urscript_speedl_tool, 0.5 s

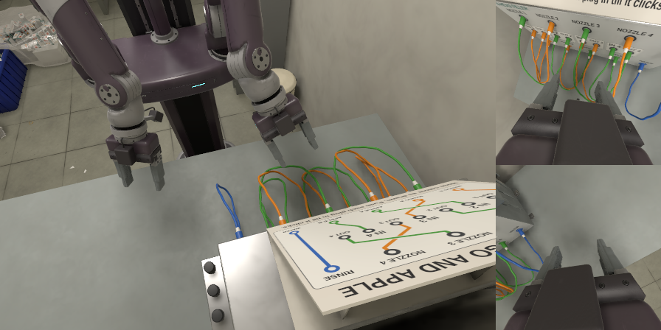R -266 545 267, -5 90 -44, -99 1 14, 70. L 92 498 314, 45 82 -35, -87 31 -38, 70. Base. Camera 1625, -3 87 49, 100 4 0

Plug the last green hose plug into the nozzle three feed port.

speedl(in_tool([0.000, -0.001, 0.000, 0.00, 0.00, 0.00]), a=5) # right
rq_move(66) # right
speedl(in_tool([-0.056, -0.006, -0.050, -0.06, -0.09, -0.16]), a=5) # left
rq_move(66) # left
set_base([0.000, 0.000, 0.000])
